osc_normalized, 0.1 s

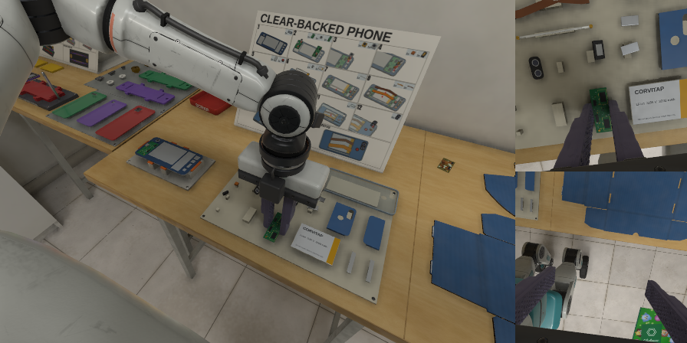R 279 -304 1199, 0 0 -100, 0 -100 0, 128. L 390 129 873, 0 0 -100, 0 -100 0, 23. Base. Head 28 46. Camera 141 38 1287, 61 33 -72, 47 -88 0

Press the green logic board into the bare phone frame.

[0.000, 0.000, 0.000, 0.000, 0.000, 0.000, -1.00, -0.003, 0.005, 0.044, 0.000, 0.000, 0.000, 0.69, 0.000, 0.000, 0.000, 0.000, 0.000]
